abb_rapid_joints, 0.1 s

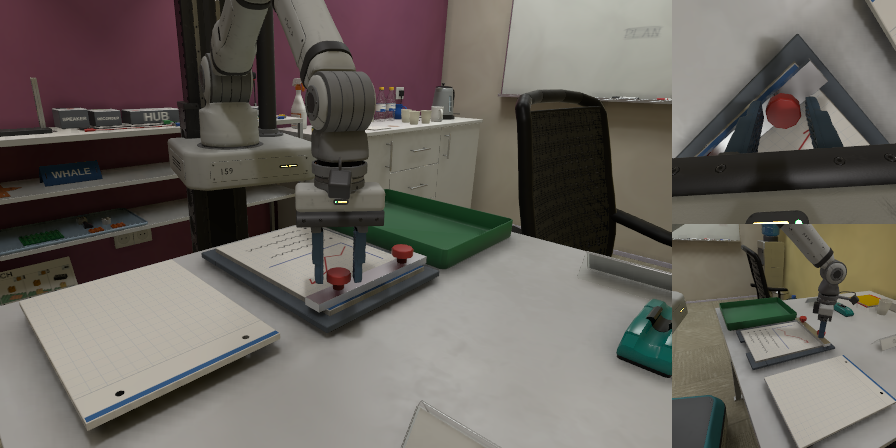R joints 3 55 77 0 48 -160, 710 -33 64, 0 0 -100, -39 -92 0, 41. Torso joints 486. Base. Camera 1188 -293 318, -83 45 -32, 47 88 1
MoveAbsJ [2.9,54.7,77.1,0.1,47.9,-160.0], vmax, fine, tool0;
g_MoveTo 40.9;
Set_torso [485.9];
Set_base [0.0,0.0,0.0];

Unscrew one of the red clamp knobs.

MoveAbsJ [2.9,54.7,77.3,0.0,47.8,-133.3], vmax, fine, tool0;
Set_base [0.1,0.0,0.0];
